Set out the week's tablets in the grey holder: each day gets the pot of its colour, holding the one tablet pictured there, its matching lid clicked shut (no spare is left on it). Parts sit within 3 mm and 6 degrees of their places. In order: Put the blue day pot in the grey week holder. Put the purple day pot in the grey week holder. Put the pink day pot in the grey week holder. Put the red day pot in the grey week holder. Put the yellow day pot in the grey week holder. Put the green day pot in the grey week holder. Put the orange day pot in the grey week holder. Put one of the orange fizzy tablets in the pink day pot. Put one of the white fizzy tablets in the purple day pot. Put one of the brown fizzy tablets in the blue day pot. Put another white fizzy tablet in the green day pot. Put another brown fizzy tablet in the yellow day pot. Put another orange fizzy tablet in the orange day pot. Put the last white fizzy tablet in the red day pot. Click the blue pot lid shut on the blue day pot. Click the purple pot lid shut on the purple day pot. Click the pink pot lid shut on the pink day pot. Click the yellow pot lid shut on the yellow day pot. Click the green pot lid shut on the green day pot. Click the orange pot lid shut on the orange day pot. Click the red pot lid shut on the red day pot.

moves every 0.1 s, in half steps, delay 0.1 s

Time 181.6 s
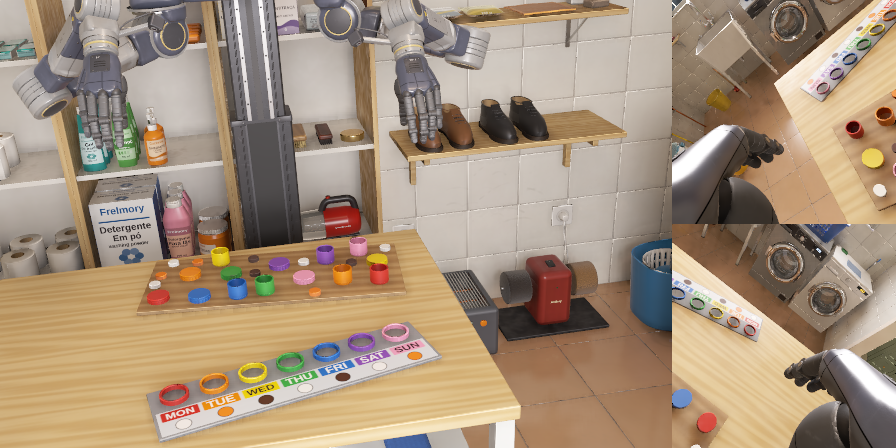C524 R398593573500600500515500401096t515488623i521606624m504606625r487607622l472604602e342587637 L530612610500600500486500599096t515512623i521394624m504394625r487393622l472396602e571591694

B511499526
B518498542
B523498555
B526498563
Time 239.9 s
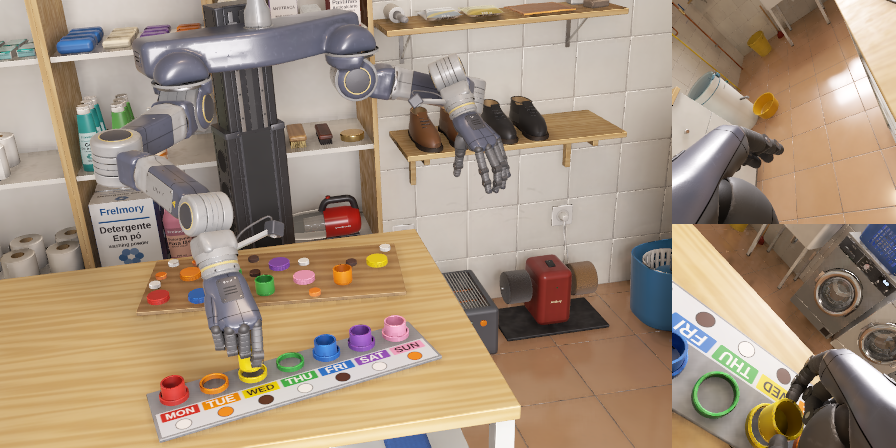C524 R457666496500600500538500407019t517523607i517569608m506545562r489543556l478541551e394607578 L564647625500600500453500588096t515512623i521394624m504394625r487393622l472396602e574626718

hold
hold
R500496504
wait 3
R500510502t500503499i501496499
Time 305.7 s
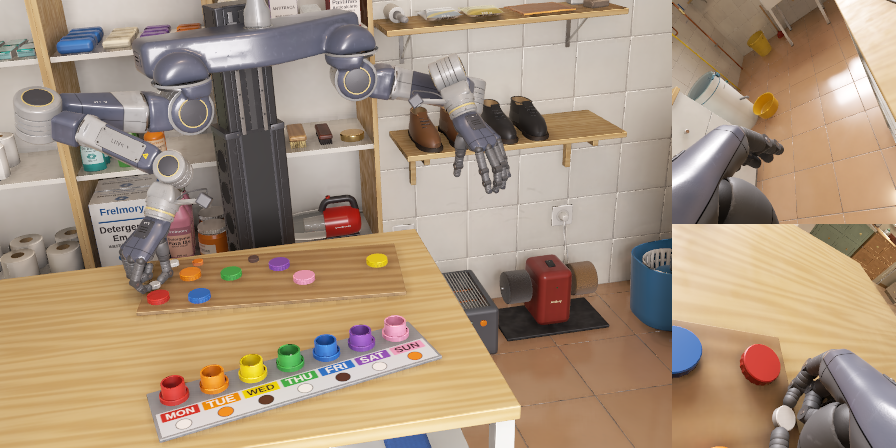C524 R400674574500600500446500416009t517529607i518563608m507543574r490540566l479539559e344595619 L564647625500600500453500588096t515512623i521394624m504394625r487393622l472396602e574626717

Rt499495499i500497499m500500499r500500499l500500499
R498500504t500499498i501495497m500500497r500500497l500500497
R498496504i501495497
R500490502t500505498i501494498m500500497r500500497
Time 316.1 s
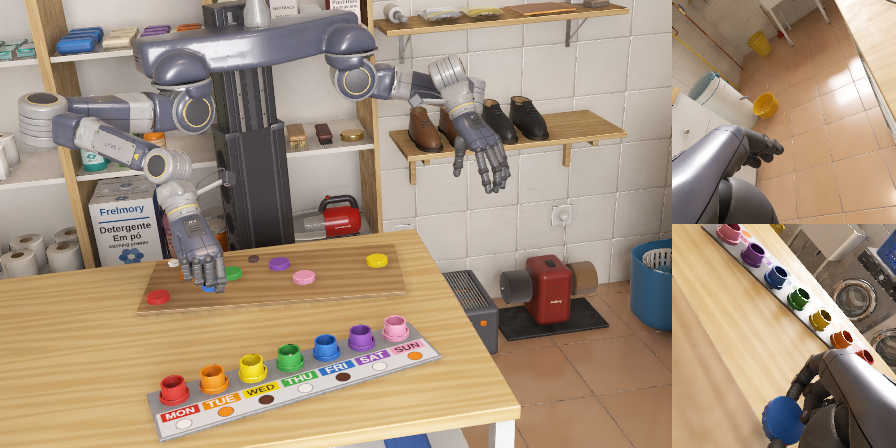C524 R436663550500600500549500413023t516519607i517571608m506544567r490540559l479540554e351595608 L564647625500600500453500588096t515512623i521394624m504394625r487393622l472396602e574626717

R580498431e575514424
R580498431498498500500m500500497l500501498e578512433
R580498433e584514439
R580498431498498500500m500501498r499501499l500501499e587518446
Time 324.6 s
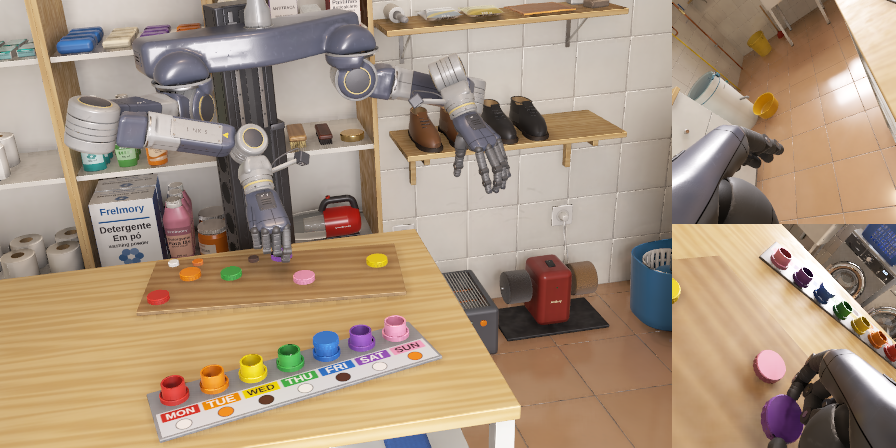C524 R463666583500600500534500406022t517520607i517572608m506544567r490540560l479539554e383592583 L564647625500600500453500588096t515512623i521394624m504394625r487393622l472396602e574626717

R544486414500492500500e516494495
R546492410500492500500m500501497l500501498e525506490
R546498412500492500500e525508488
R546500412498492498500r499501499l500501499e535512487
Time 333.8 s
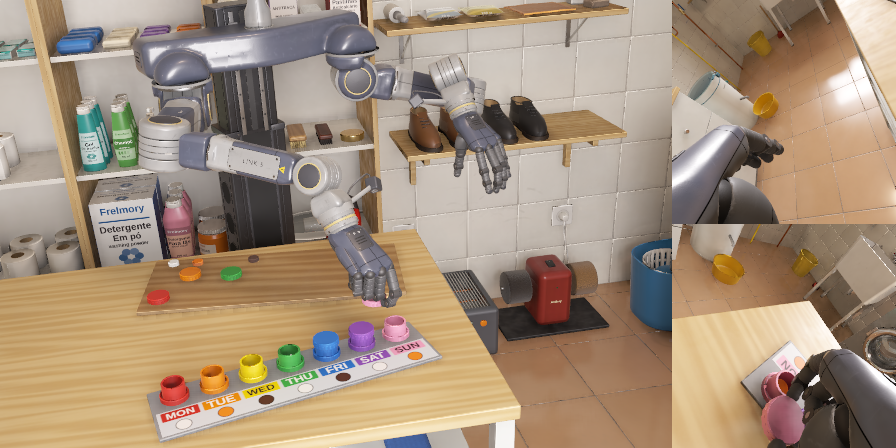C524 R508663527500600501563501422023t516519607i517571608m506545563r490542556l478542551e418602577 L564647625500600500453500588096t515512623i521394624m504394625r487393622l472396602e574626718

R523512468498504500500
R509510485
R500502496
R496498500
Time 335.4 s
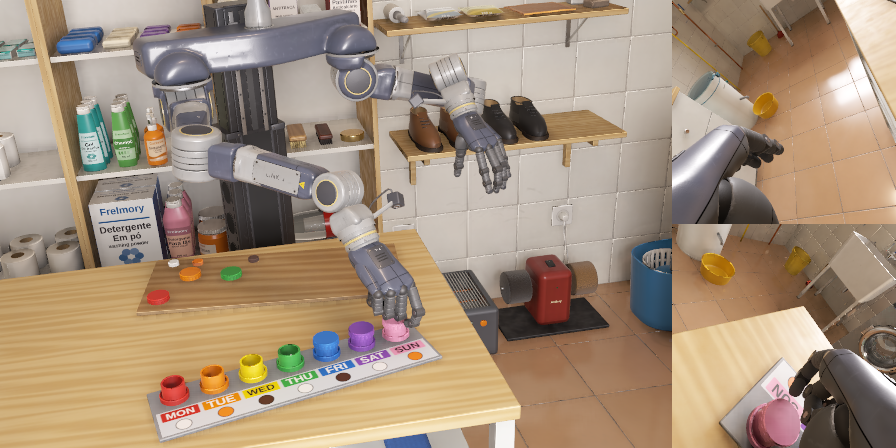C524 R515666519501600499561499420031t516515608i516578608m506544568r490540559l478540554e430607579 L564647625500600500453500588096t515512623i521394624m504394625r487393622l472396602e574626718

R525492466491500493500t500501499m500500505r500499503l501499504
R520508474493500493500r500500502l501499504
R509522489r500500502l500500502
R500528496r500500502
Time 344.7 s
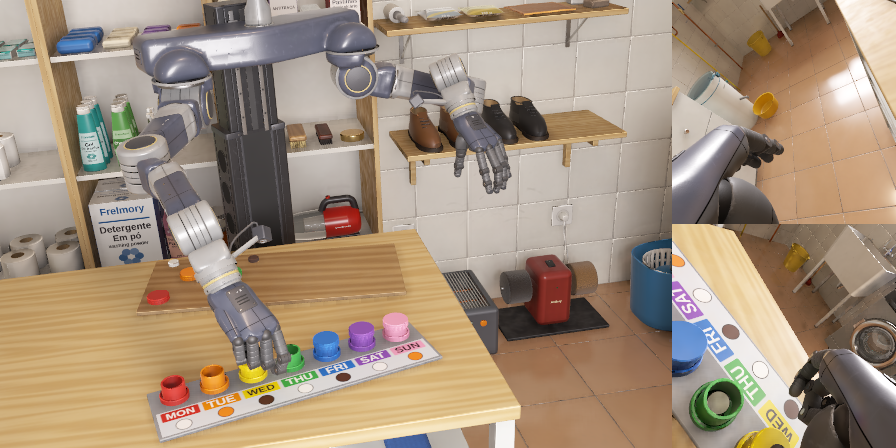C524 R462666490500600500567499426030t515516607i516578608m506544573r490540563l478540556e406610577 L565647625500600500453500588096t515512623i521394624m504394625r487393622l472396602e574626718

R498538502m500500501r500500502l500500502
R498530500502500500500
R500500498t502498501l501500501
R500470498l501500501
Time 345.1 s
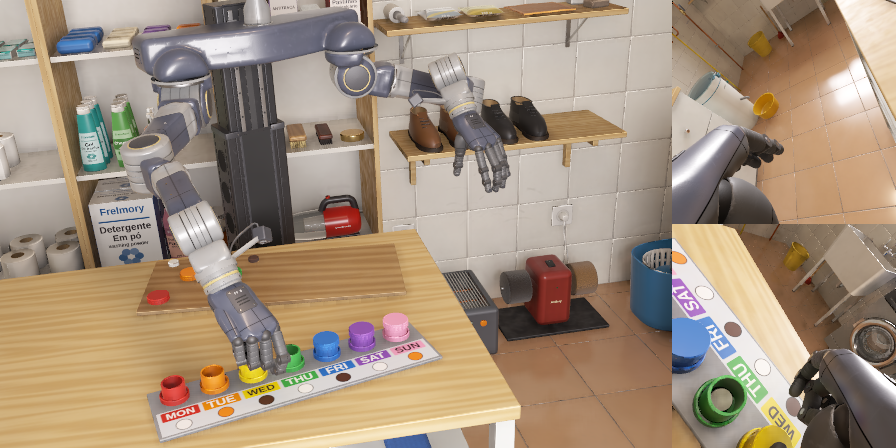C524 R462667491499600500567500426028t515517606i516578608m506544574r490540565l478540559e408611577 L564647626500600500453500588096t515512623i521394624m504394625r487393622l472396602e574626718

R498466500e486478501
R493476505
Rt499500500
hold
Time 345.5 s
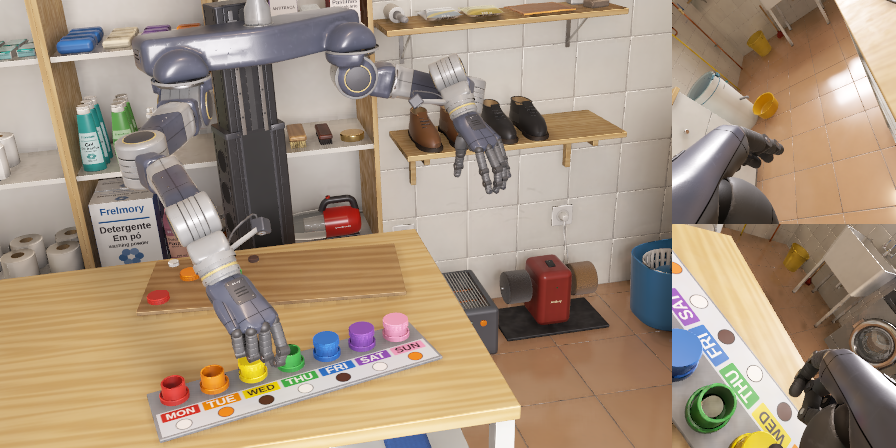C524 R462662490500600500567500426030t517515607i516578608m506544574r490540566l479539559e406608577 L564647625500600500453500588096t515512623i521394624m504394625r487393622l472396602e574625718

R500500504t498497504i499505505
R496500518t499494509i499507510
R491498535500502500500
R483496555500504500500
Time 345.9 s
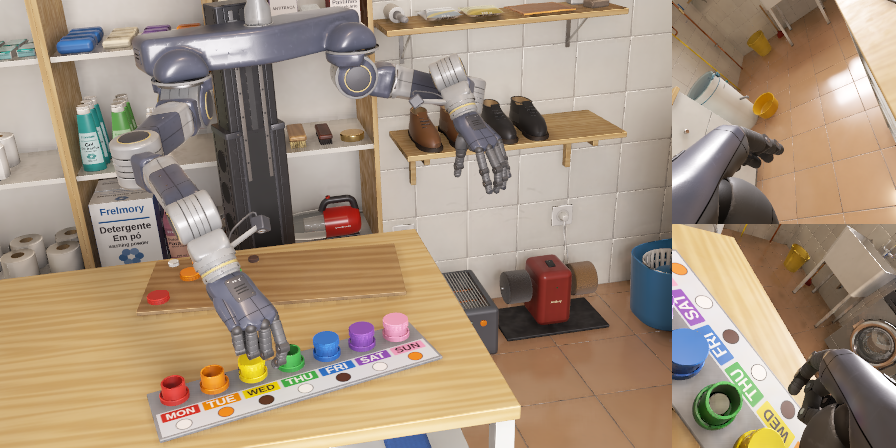C524 R462662493500600500567500426037t515511614i515584615m506544574r490540566l479539559e403608577 L565647625500600500453500588096t515512623i521394624m504394625r487393622l472396602e574625718

R477498572500504500500t500498502
R474498588500506500500e411476526
R473498600500506500500e415464533
R472500606502506500500e425464535
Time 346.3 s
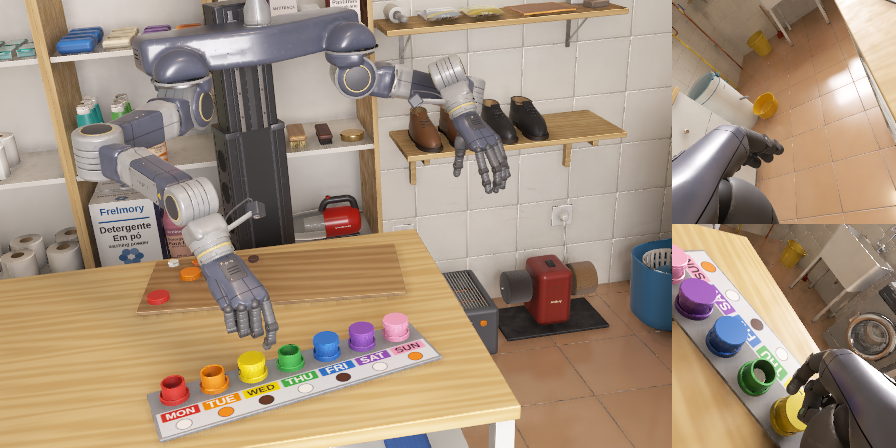C524 R457662509500600499564499423040t515509617i515585618m506544574r490540566l479539559e385604581 L564647625500600500453500588096t515512623i521394624m504394625r487393622l472396602e574626718

R472500608502506500500e432468538
R472500608502506500500e440472539
R472500606502506500500e444474541
R472500606502506500500e450478542
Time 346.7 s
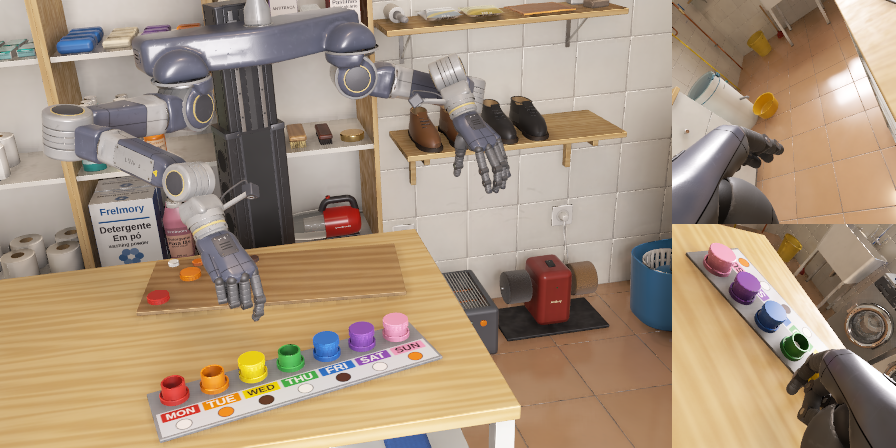C524 R450662532500600499560500420041t515508617i515585618m506544574r490540566l479539559e369597590 L564647625500600500453500588096t515512623i521394624m504394625r487393622l472396602e574625718

R472500606502506500500e454484542
R472498606500506500500e456484544
R472498606500506500500e460488545
R472500606502506500500e462494545
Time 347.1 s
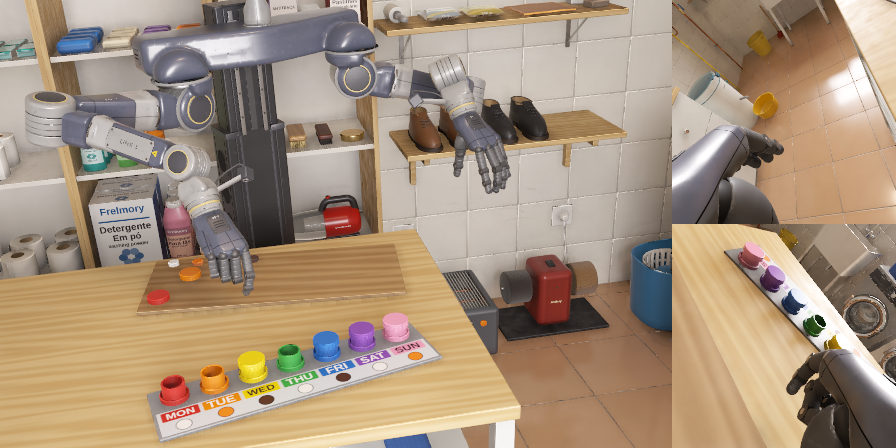C524 R444662555500600499556499417041t515508617i515585618m506544574r490540566l479539559e358592600 L564647625500600500453500588096t515512623i521394624m504394625r487393622l472396602e574625718

R473500602502506500500e464498545
R476504590e470504540
R479510574502504500500e477510532
R485518551
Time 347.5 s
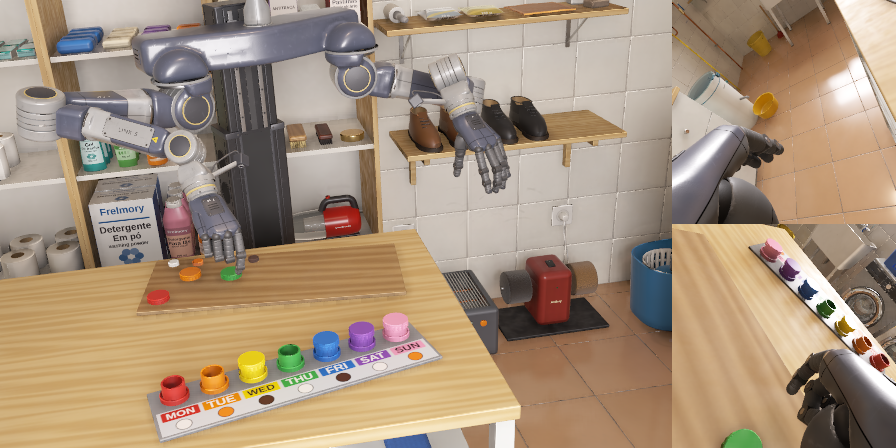C524 R439663575500600499552499415041t515508617i515585618m506544574r490540566l479539559e349592610 L564647625500600500453500588096t515512623i521394624m504394625r487393622l472396602e574626718

R491524531502502500500
R497516516
hold
hold
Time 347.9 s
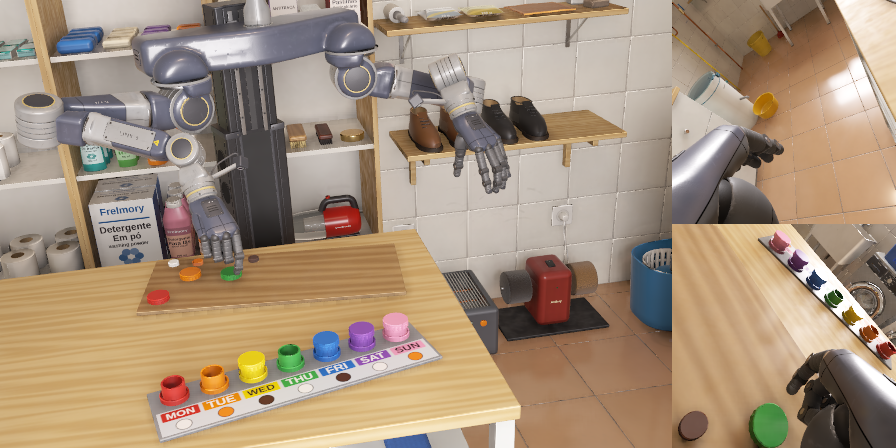C524 R437666581500600500551500414041t515508617i515585618m506544574r490540566l479539559e347596613 L564647625500600500453500588096t515512623i521394624m504394625r487393622l472396602e574626718

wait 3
R498500500
R498502500
hold
hold
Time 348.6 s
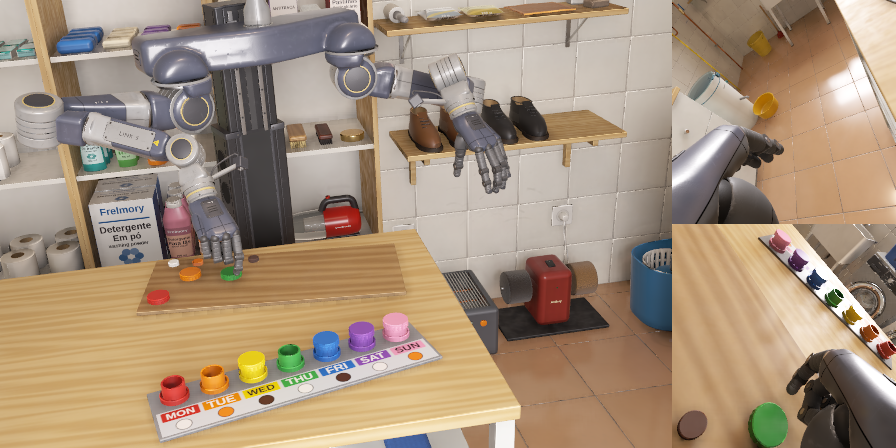C524 R437667581500600500551500414041t515508617i515585618m506544574r490540566l479539559e347596613 L564647625500600500453500588096t515512623i521394624m504394625r487393622l472396602e574626718

hold
R500524504t501507491i501492490
R500546504t502512490i502489490
R500538502t501511491i501490492
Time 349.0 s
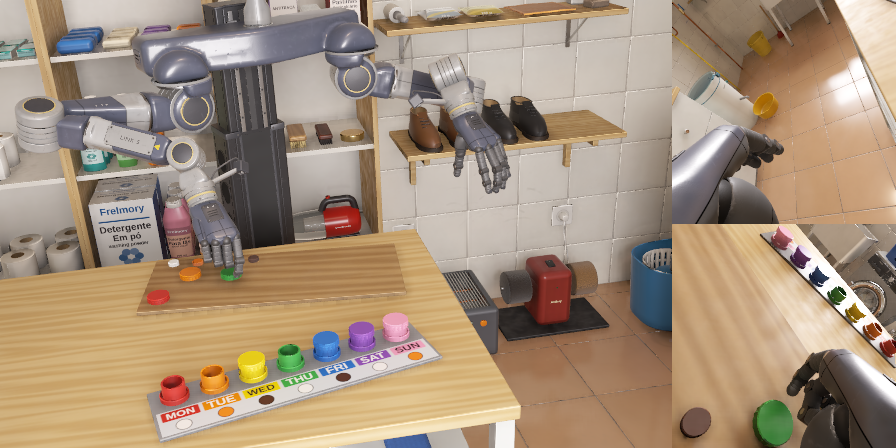C524 R437670581500600501551500414033t516513612i516579612m506544574r490540566l479539559e347598613 L564647625500600500453500588096t515512623i521394624m504394625r487393622l472396602e574626718

R498518502t501509496i501493498
Rt500501498i500498499e504500496
Rt500503499i501496499m500500497r500501498l500500498
R500498502t500504499i501494498r500500497
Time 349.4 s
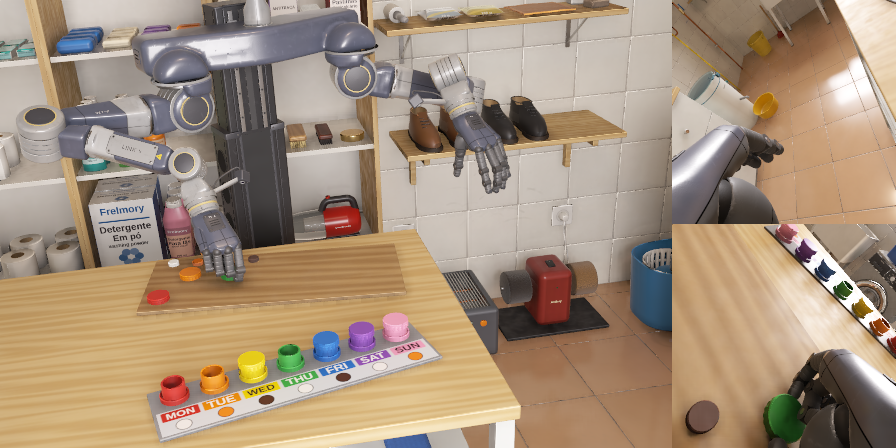C524 R437674581500600500551500414024t516520606i517573607m506544574r490540566l479539559e347603613 L564647625500600500453500588096t515512623i521394624m504394625r487393622l472396602e574626718

R500492500t500505499m500500497r500500497l501500497
R500478500t501506499i501494499m500500497r500500497
R502466496t501507499m500500497r500500497l501501498
R508460477498502500500m500500497r500500497l500500498
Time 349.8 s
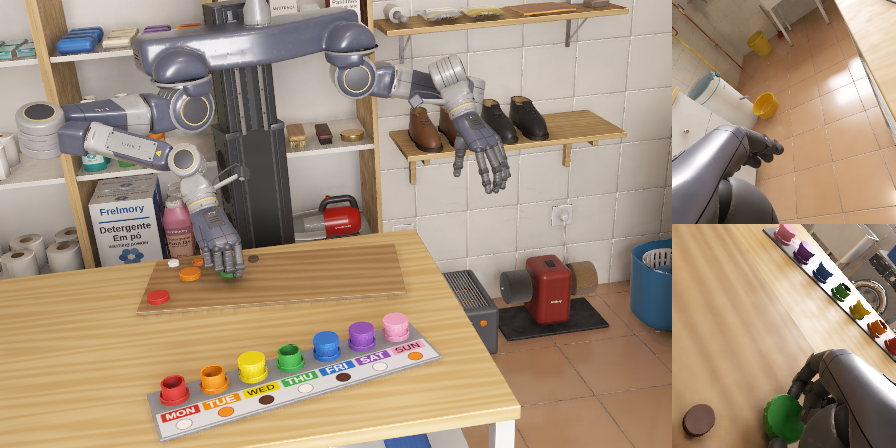C524 R437671581500600501551500414022t517520606i517572607m506544570r490540562l479540556e347601613 L564647625500600500453500588096t515512623i521394624m504394625r487393622l472396602e574626718

R518460455m500500497r500500497l500500498
R530468432500502500500e536468453
R538480413i500493498m500500497r500501497l500501498e545478444
R541490405500502500500e551494442
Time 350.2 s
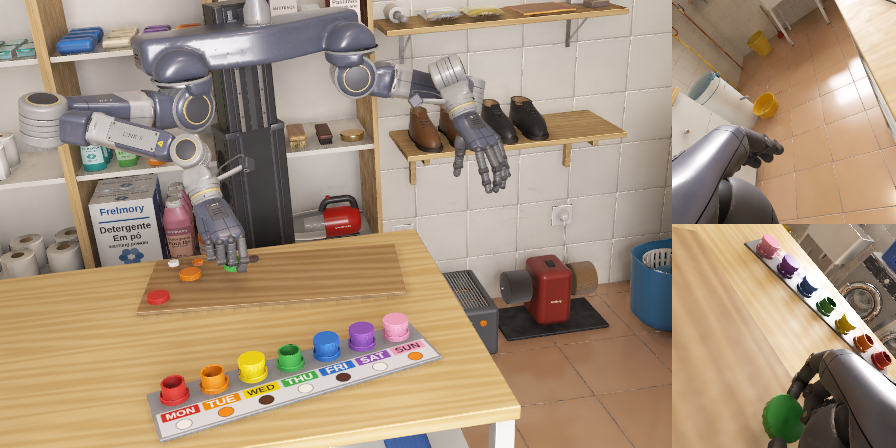C524 R442664569500600500550500413022t517521607i517572607m506544566r490540559l479540554e352594607 L564647625500600500453500588096t515512623i521394624m504394625r487393622l472396602e574625718

R540496407i501493498m500500497l500501498e551506446
R538498407498502500500e551510450
R538498407m500501498r500501499l500501499e554510453
R538498407498502500500e558510455
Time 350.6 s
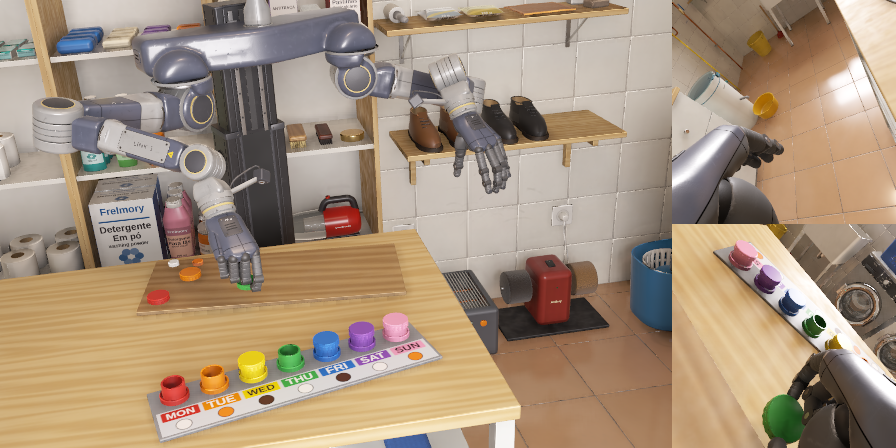C524 R451663548500600500549500413022t517521607i517572607m506544563r490541557l478541552e363594595 L564647625500600500453500588096t515512623i521394624m504394625r487393622l472396602e574626718

R540498407e560514457
R540500407500502500500r499502499e564518460
R538500407500504500500e570518462
R538498407e569520468
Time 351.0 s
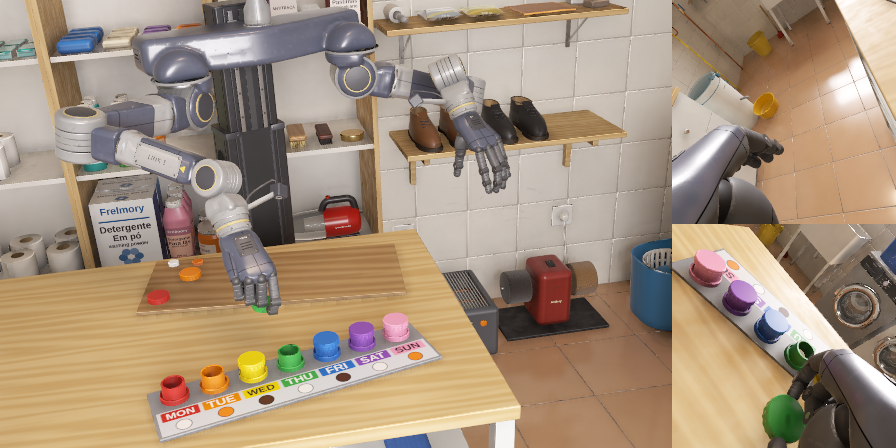C524 R460663527500600501548501412023t517521607i517572607m506545562r490543556l478542551e376597585 L564647625500600500453500588096t515512623i521394624m504394625r487393622l472396602e574625718

R538498409e575522471
R533500419498502500500e572524476
R526502432e566524482
R519508449498502500500e553518489
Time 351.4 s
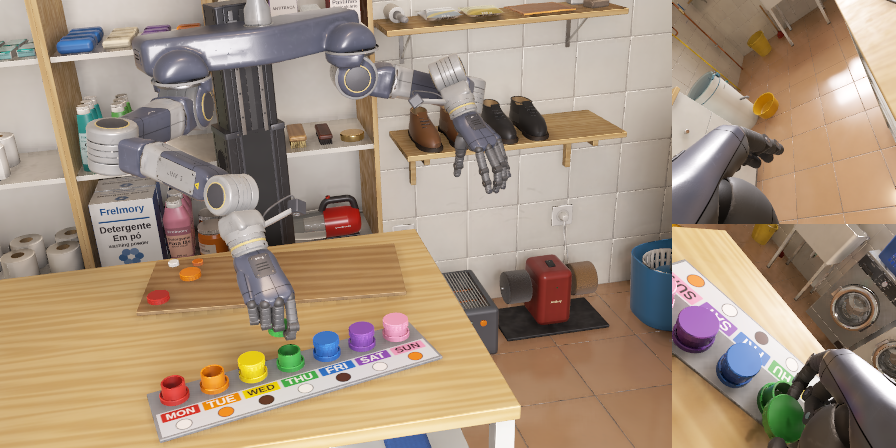C524 R469663508500600501546501411023t517521607i517572607m506545562r489543556l478542551e392601579 L564647625500600500453500588096t515512623i521394624m504394625r487393622l472396602e574626718

R511512467
R503508484
hold
hold
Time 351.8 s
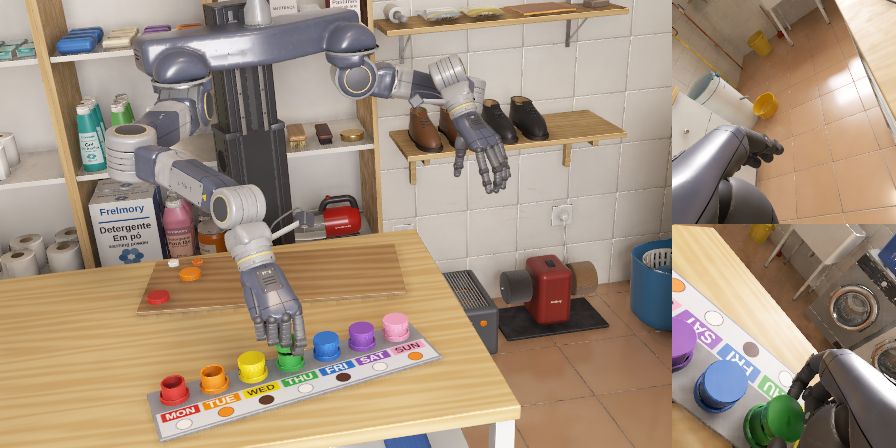C524 R471665501500600501546501411023t517521607i517572607m506545562r489543556l478542551e401604577 L564647625500600500453500588096t515512623i521394624m504394625r487393622l472396602e574626718

hold
hold
hold
R500504504t500503499i501497499
R501510506t500499500i500499500
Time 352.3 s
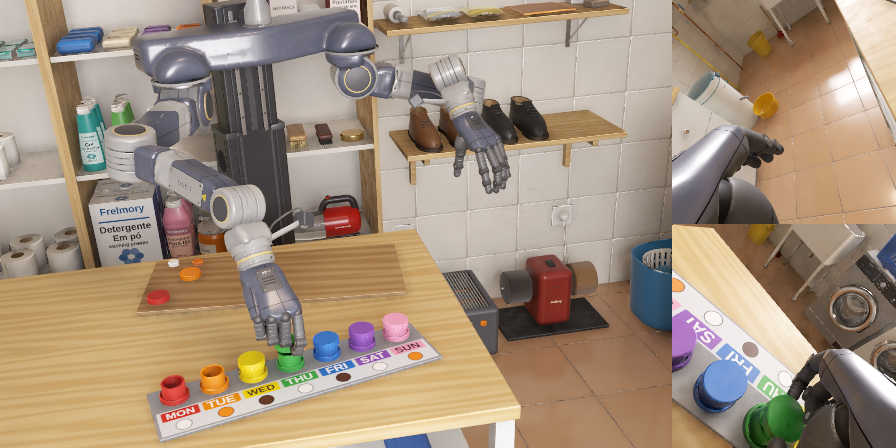C524 R471665501500600500546500411023t517521607i517572607m506545562r489543556l478542551e400604577 L564647625500600500453500588096t515512623i521394624m504394625r487393622l472396602e574626718

R500514504t500498500i500501500
R500514502t499497500i499503500
Rt498497500i499504499
R500496502t500497500i500504500
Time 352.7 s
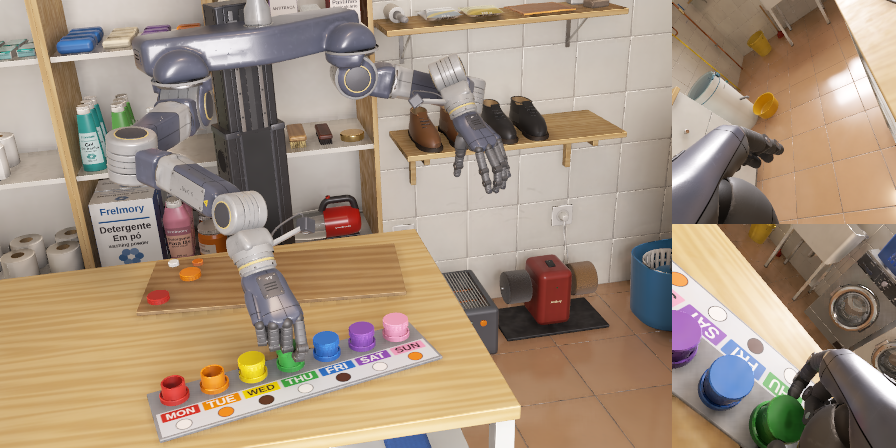C524 R471668502500600500546500411027t516518607i516575608m506545562r489543556l478542551e401606577 L564647625500600500453500588096t515512623i521394624m504394625r487393622l472396602e574626718

R500482502t500498500i500502500m500499504r500498504l501498502
R502474496m500499506r500499503l500499503
R510480477m500501507r500498507l501498505
R522494460m500500506r500500504l500500504
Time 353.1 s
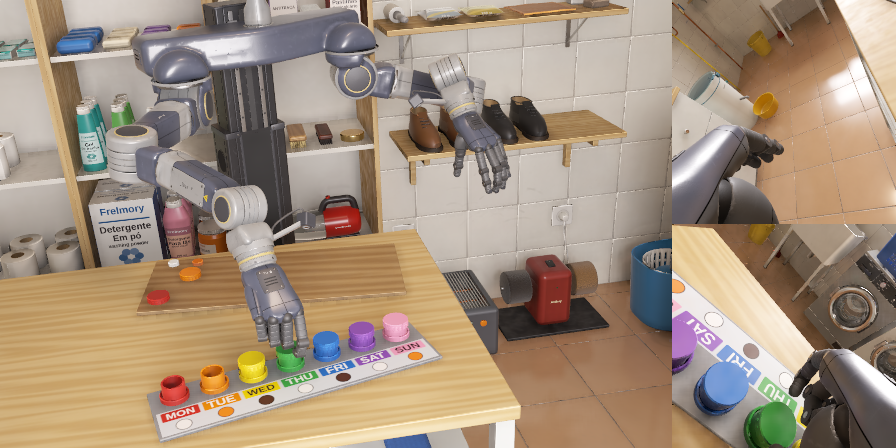C524 R472665501500600500546500411030t516516607i516577607m506544567r490542559l478541553e401605577 L564647625500600500453500588096t515512623i521394624m504394625r487393622l472396602e574626718

R517512469m500500505r500500504l500500502
R507522489m500499504r500500502l500500502
R498526498r500500502
R496536502r500500502
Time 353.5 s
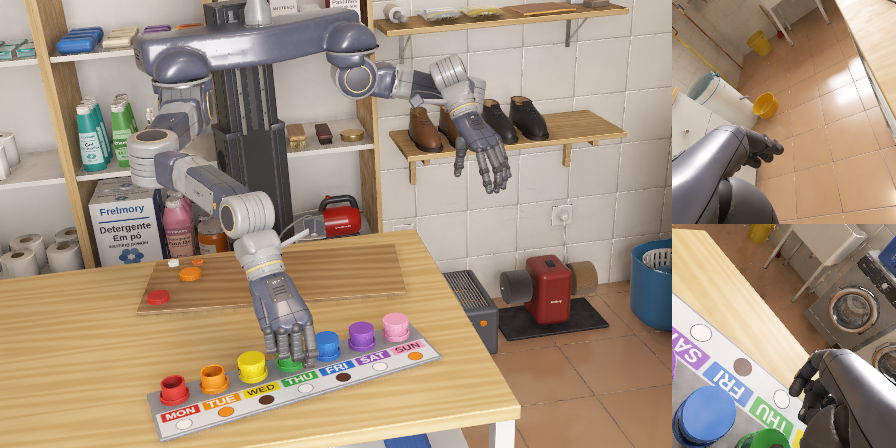C524 R475666495500600500546500411029t516516607i516577607m506544573r490541564l478540557e410608576 L565647625500600500453500588096t515512623i521394624m504394625r487393622l472396602e574626718

R496538500l501500501
R496530498r500499501
R496500498e490490501
R496472498t501498501l500499501e486476501
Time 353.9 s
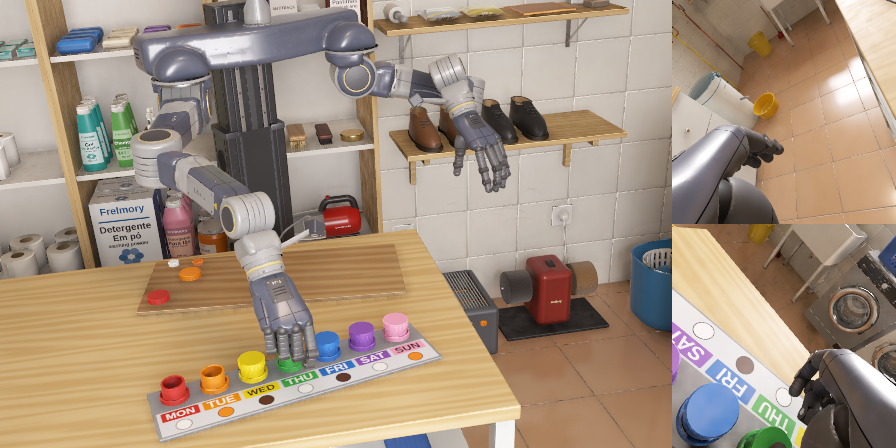C524 R475667496499600501546501411028t515517606i516577607m506543574r490541565l479540559e412609577 L564647626500600500453500588096t515512623i521394624m504394625r487393622l472396602e574626718

R496466500
hold
R497490508
Rt500501500
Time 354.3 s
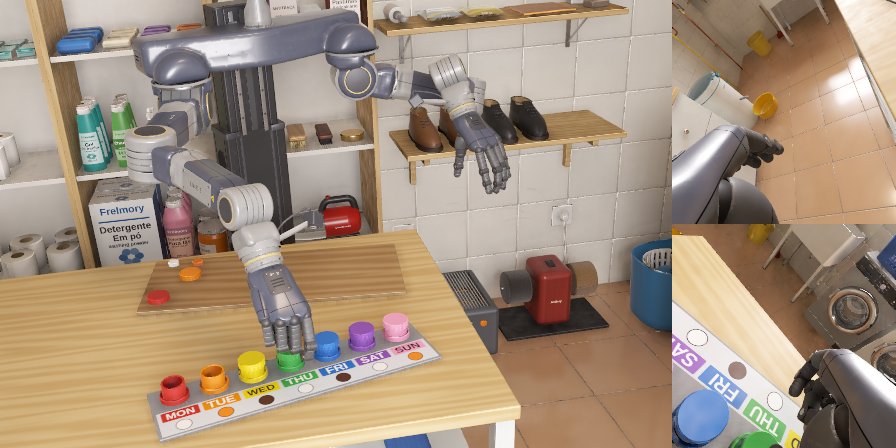C524 R475662495500600500546501411030t516515607i516577607m506543574r490540566l478539559e410605576 L564647625500600500453500588096t515512623i521394624m504394625r487393622l472396602e574626718

Rr500500501
hold
hold
R500500502
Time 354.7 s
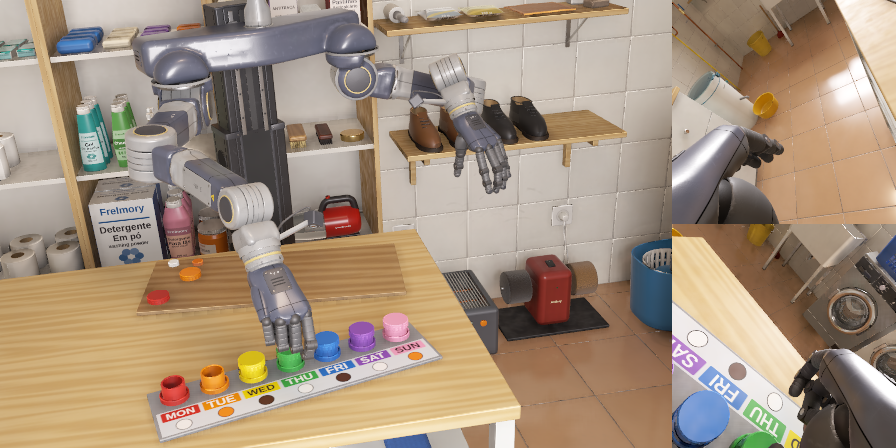C524 R475662495500600500546500411029t516516607i516577607m506543574r490540566l478539559e410605576 L564647625500600500453500588096t515512623i521394624m504394625r487393622l472396602e574626718

hold
hold
R498498502
hold
R493498509500506500500t499494507i499508510
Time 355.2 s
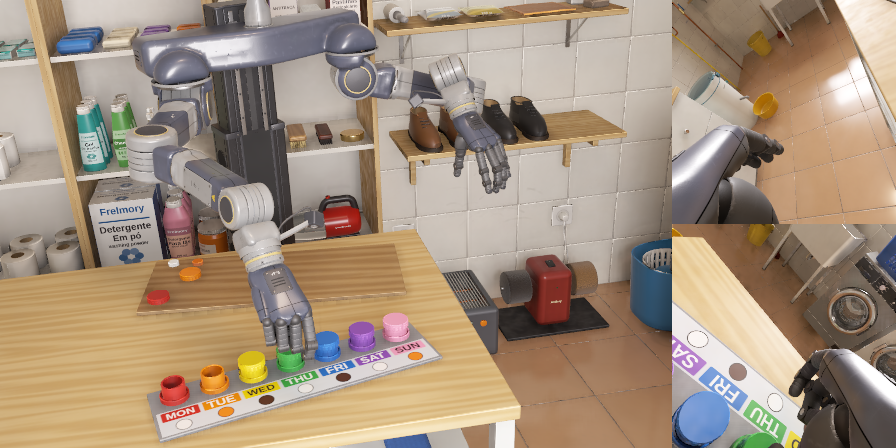C524 R475662495500600500546500411029t516516607i516577607m506543574r490540566l478539559e410605576 L564647625500600500453500588096t515512623i521394624m504394625r487393622l472396602e574626718

R484498525500512500500t499492509
R472498540498518500500
R463498553500522500500
R456500566500524500500e439466511
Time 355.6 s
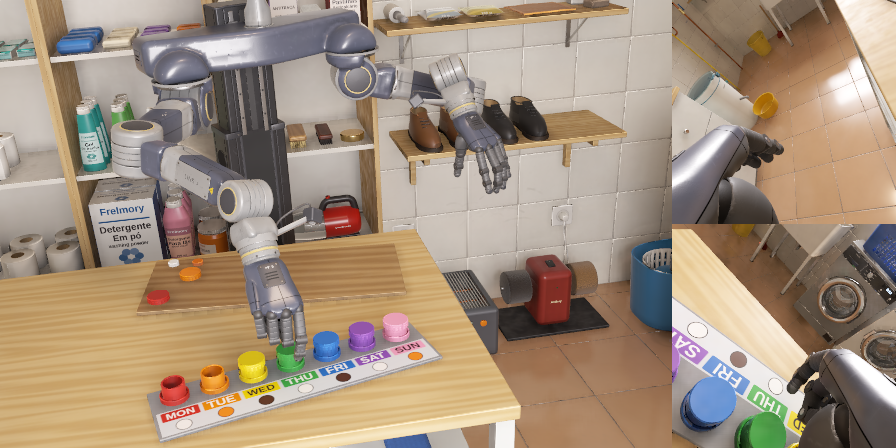C524 R471662501500600500536500407041t515509616i515585617m506543574r490540566l478539559e404603577 L564647625500600500453500588096t515512623i521394624m504394625r487393622l472396602e574626718

R447498580500526500500e430460518
R442500589502528498500e432462522
R440500593502530498500
R438500593502530500500
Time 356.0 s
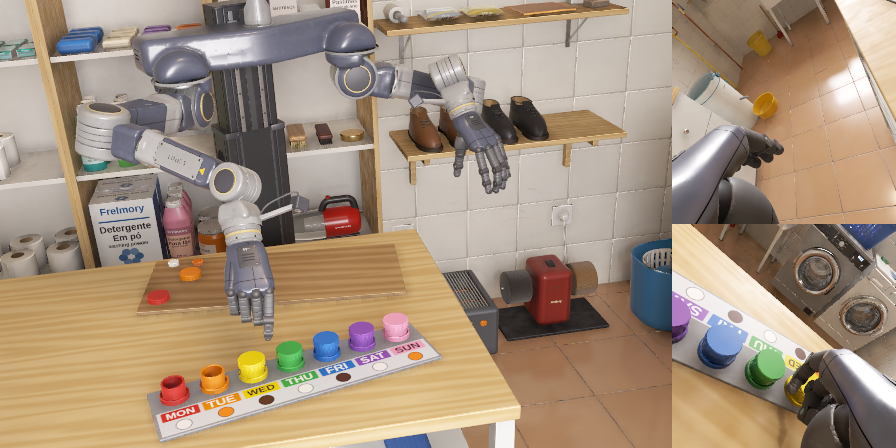C524 R460662518500600500517499401041t515508616i515585617m506543574r490540566l478539559e388594581 L564647625500600500453500588096t515512623i521394624m504394625r487393622l472396602e574626718

R438500593502530500500e447474527
R439500595502530500500e452492526
R439500595502528502500e450512526
R440500593502528500500e451508528
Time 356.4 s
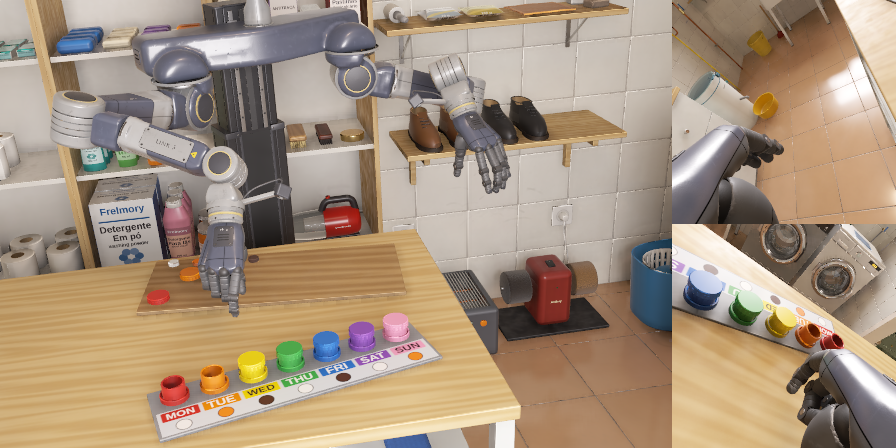C524 R446662538500600499495499400041t515508616i515585617m506543574r490540566l478539559e375590587 L564647625500600500453500588096t515512623i521394624m504394625r487393622l472396602e574626718

R440498593502530500500e461494527
R438498593502530500500e467494527
R440500593502530500500e467494527
R440500593502528502500e467492527
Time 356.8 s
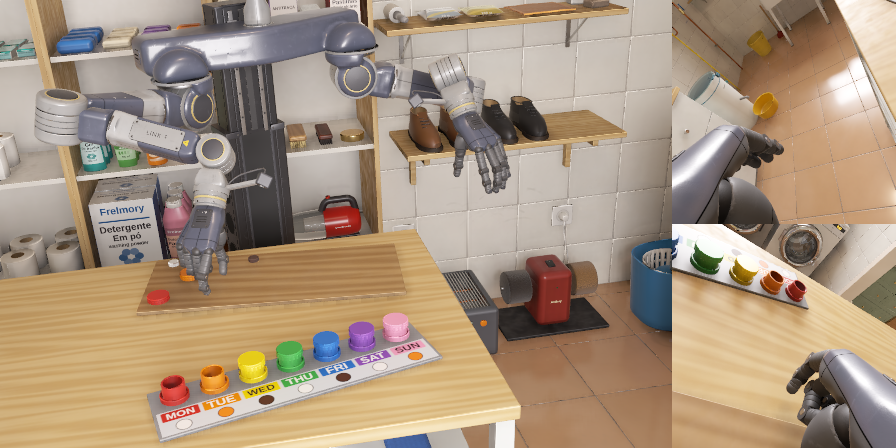C524 R433662558501600499473500404041t515508616i515585617m506543574r490540566l478539559e365590593 L564647625500600500453500588096t515512623i521394624m504394625r487393622l472396602e574625718

R440500593502528502500e474496526
R444502583502528500500e482490522
R451506572502526500500e488490517
R463514553502524502500e498502502
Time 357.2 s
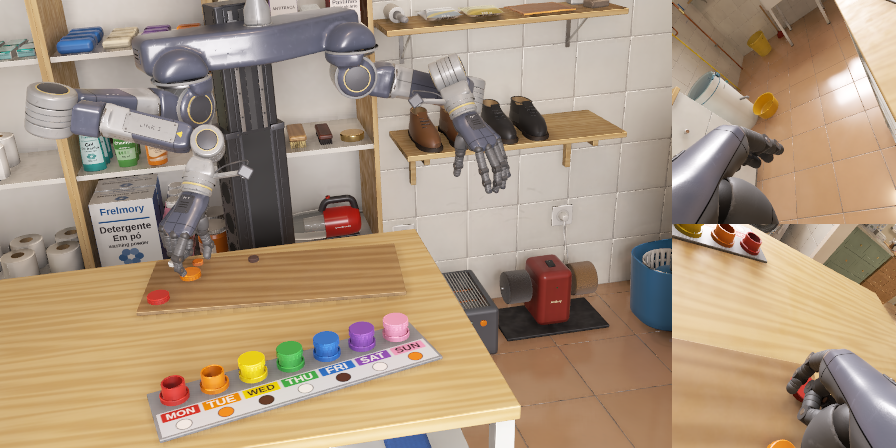C524 R421663577501600499454500411041t515508616i515585617m506543574r490540566l478539559e359588600 L564647625500600500453500588096t515512623i521394624m504394625r487393622l472396602e574625718

R477522534502520500500
R490520519502514500500
R495510508
R498502502500502502500
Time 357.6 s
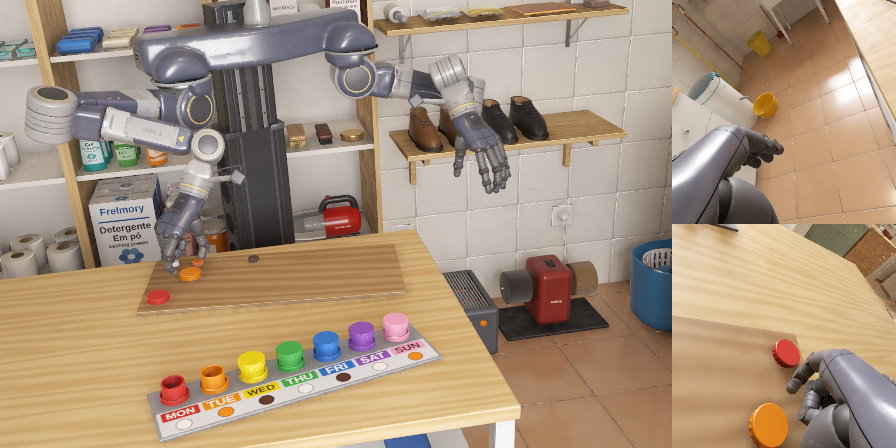C524 R416667583500600500443500418041t515508616i515585617m506543574r490540566l478539559e359590600 L564647625500600500453500588096t515512623i521394624m504394625r487393622l472396602e574626718

R500500502
hold
hold
R500526502t501508491i501491490
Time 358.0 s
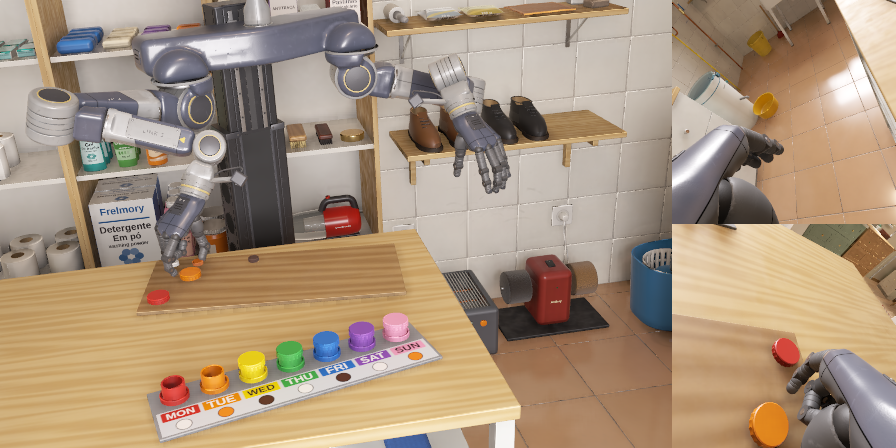C524 R416667583500600500442500418041t515508616i515585617m506543574r490540566l478539559e359591599 L564647625500600500453500588096t515512623i521394624m504394625r487393622l472396602e574626718

R500548502t501513490i501488490
R500538502t501511492i501489493
R500516502t501508497i501493498
Rt500501499i500498499r500500499
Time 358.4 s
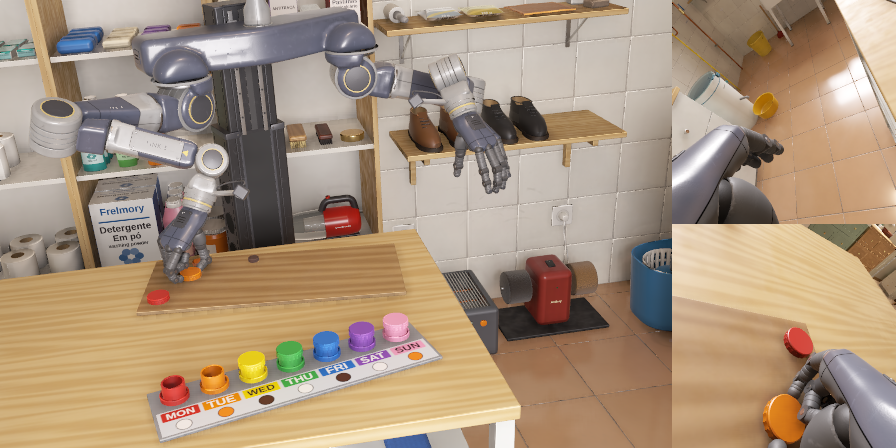C524 R417674583500600500442500418024t516520607i516574608m506543574r490540566l478539559e360596597 L564647625500600500453500588096t515512623i521394624m504394625r487393622l472396602e574626718

Rt500503499i500496499m500500497r500500497l501501498
R498500502t500505499i501494498
R498494502m500500497r500500497l501501497e502488500
R500480500500496498500t501506499i501493499m500500497r500500497
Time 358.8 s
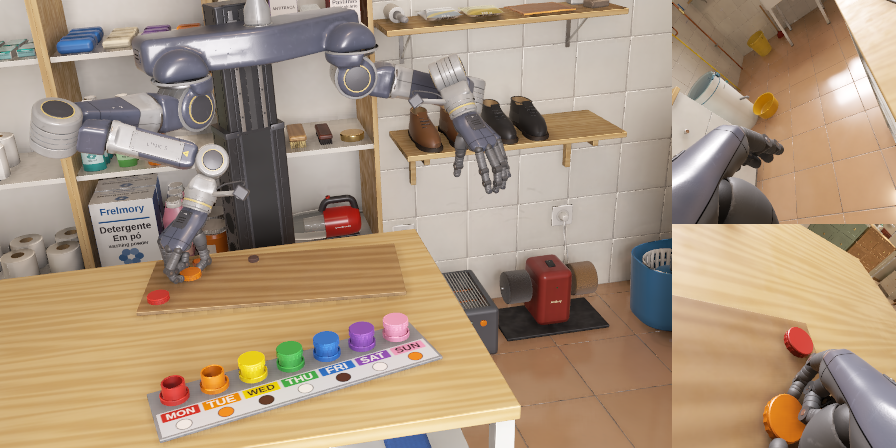C524 R416674583500600500442500418023t516520606i517572607m506543571r490540564l479540558e360596597 L564647625500600500453500588096t515512623i521394624m504394625r487393622l472396602e574626718

R503466494500492498500t501507498m500500497l501500498
R506458478500486500500m500500497r500500497l500500498
R512458457500482500500m500500497l500500498
R518470433500480500500e497470512
